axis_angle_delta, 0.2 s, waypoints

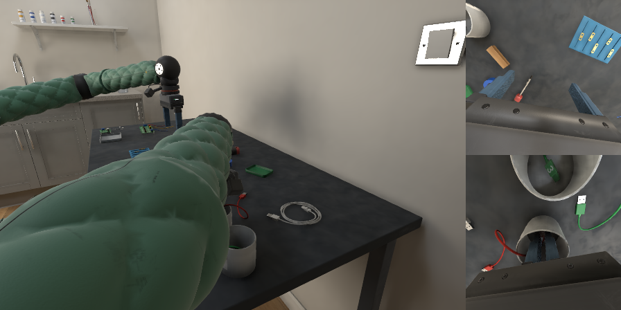R 631 -343 22, 1 1 -100, -98 -20 -1, 10. L 739 152 138, 0 0 -100, 0 100 0, 110. Base. Camera 404 -758 360, 52 78 -34, 83 -56 -1

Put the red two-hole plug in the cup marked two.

right position: 0.0 0.0 -0.2; rotation: -0.13 0.99 0.00 0.1; gripper: 0.0
left position: 0.0 0.0 0.0; rotation: -0.84 -0.54 0.01 0.1
base: 0.0 0.0 0.0
